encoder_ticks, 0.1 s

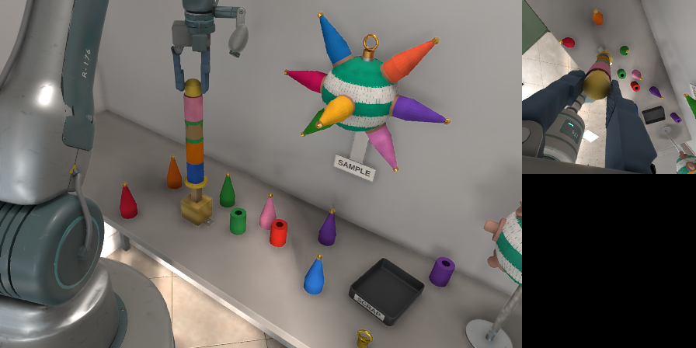R joints -22 30 86 0 64 163, 585 223 413, 1 0 -100, 63 -77 1, 38. Torso joints 312. Base. Camera -108 -385 799, 70 43 -57, 56 -83 7
1798,2389,3024,2044,2772,3901,38,312,0,0,2048

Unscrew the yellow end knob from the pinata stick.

1796,2394,3017,2044,2774,3814,30,312,0,0,2048
